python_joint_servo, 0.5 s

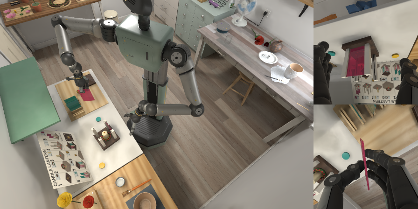R joints 95 81 -113 133 -76 -18 -68, 345 -383 1048, 7 -6 -100, -88 -48 -3, 0, tips 0 -9 144, 23 6 147, 0 6 147, -23 7 146. L joints 24 41 -57 124 -55 -52 -14, 403 46 969, 35 -36 -86, 76 65 4, 126, tips 0 76 145, 23 -74 147, 0 -74 147, -23 -74 147. Torso joints 922. Base. Camera 819 434 2105, -49 -21 -84, -44 90 3
right.servo_j([1.655, 1.420, -1.979, 2.321, -1.324, -0.306, -1.194])
right.gripper.move(0.000)
right.move_thumb(0.000, -0.009, 0.144)
right.move_index(0.023, 0.006, 0.147)
right.move_middle(0.000, 0.006, 0.147)
right.move_ring(-0.023, 0.007, 0.146)
left.servo_j([0.411, 0.710, -0.992, 2.157, -0.961, -0.916, -0.246])
left.gripper.move(0.126)
left.move_thumb(0.000, 0.076, 0.145)
left.move_index(0.023, -0.074, 0.147)
left.move_middle(0.000, -0.074, 0.147)
left.move_ring(-0.023, -0.074, 0.147)
torso.move(0.922)
base.move(0.000, 0.000, 0.000)

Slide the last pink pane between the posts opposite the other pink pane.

right.servo_j([1.804, 1.004, -1.977, 2.137, -1.296, -0.065, -0.517])
right.move_thumb(0.000, 0.005, 0.137)
right.move_index(0.023, -0.003, 0.143)
right.move_middle(0.000, -0.002, 0.143)
right.move_ring(-0.023, 0.000, 0.144)
left.servo_j([0.418, 0.711, -0.993, 2.164, -0.975, -0.915, -0.229])
torso.move(0.920)
